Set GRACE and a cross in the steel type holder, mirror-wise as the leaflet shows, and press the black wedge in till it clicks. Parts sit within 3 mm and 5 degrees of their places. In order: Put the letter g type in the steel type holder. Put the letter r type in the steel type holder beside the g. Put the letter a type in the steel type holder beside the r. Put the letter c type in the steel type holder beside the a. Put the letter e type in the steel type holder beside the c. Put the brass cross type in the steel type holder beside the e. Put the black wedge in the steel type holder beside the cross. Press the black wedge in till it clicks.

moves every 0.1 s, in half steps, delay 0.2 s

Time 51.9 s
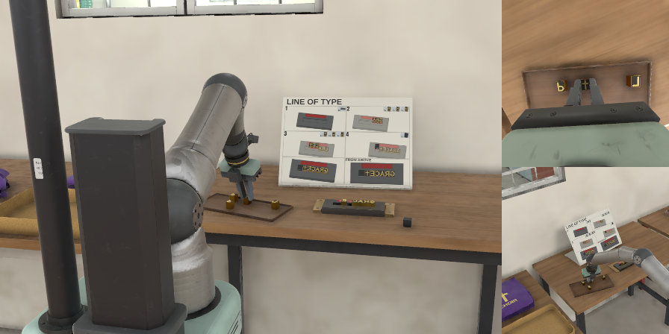C516 R494649685517594530587500451015e486556585

R500470500
R508444498
R542440490500496500500
R579452482500490500500
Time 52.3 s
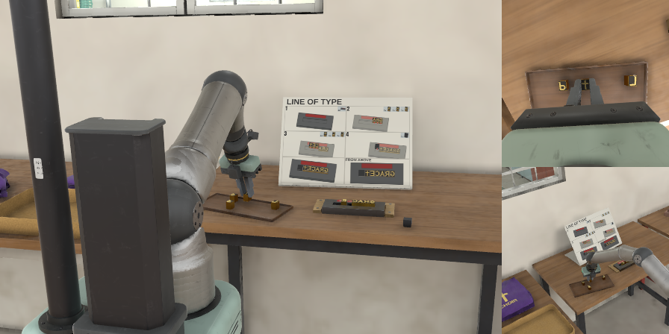C516 R495644685517594530587500451015e486555584

R601470478498488501500e570488471
R603484477498486501500
R604494476500486500500
R604498476500486500500
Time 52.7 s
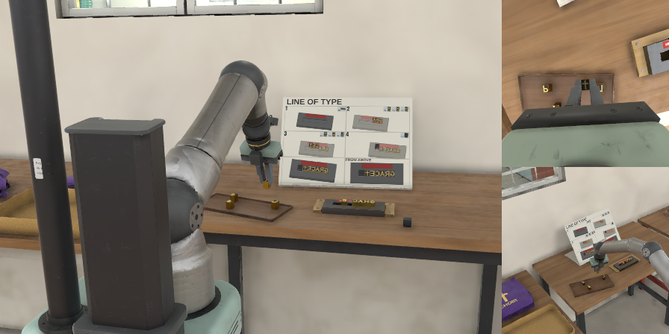C516 R515635680514594531591500459015e500549577

R606502475500486500500
R607504477500488500500
R603506477502488499500
R596514478502488499500
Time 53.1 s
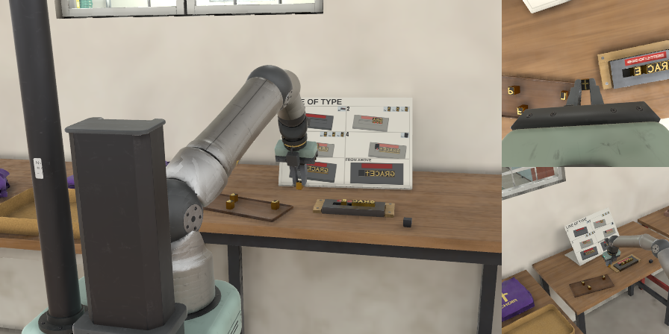C516 R539635675511594532595500468015e513553572

R580518482500490500500
R561522487500492500500
R537528493
R520530494502498499500
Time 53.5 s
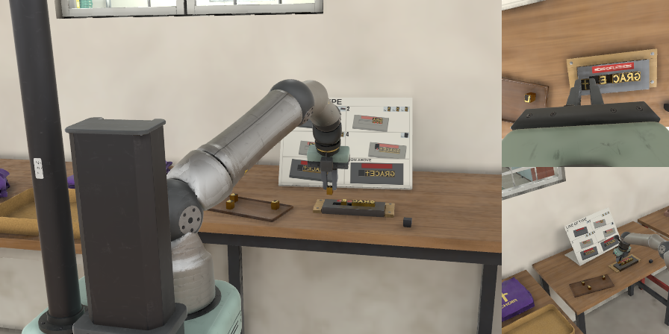C516 R555639671508594533597500475015e521558569

R508520498
hold
hold
hold
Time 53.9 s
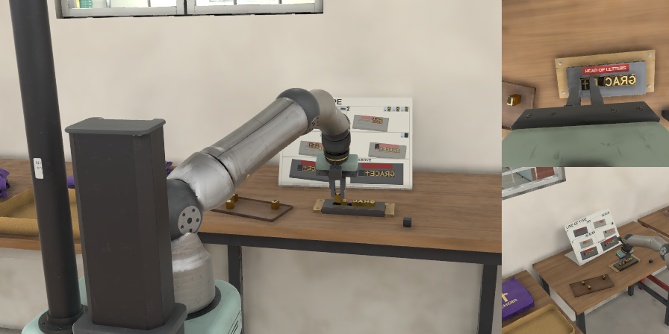C516 R559643670508594534597500477015e524563569

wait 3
R502504499498500501500
R504508498
R511506499
R519500497
R514500497
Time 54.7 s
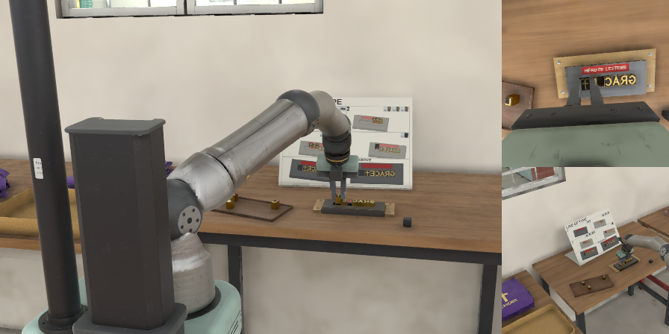C516 R559645670507594533597500477015e524564569

hold
R489498501
R479498504e499492498
R484502504
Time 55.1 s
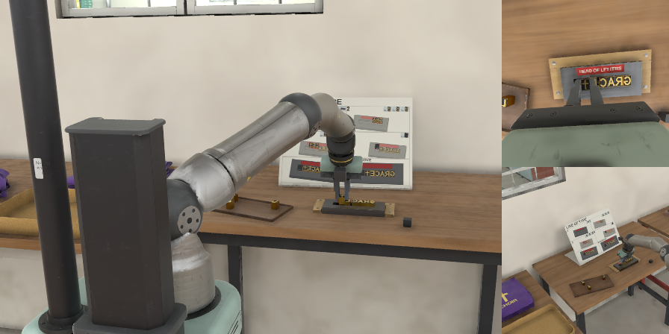C516 R562645669508594533597500477015e525565569

R494508501
R498506501
R499506503
R501508502
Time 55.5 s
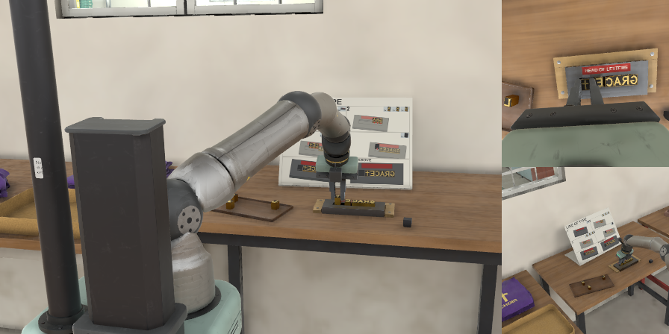C516 R559645670508594533597500477015e525565569

R499510498
R499510498
R502508499
hold
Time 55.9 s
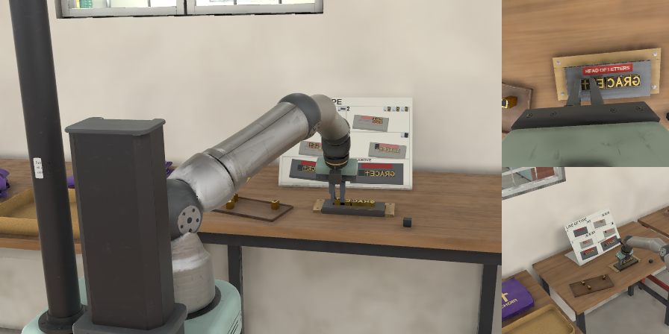C516 R559647670508594533597500477015e525566569

hold
R500502500500500500510
R500502500500500500505
R500496500
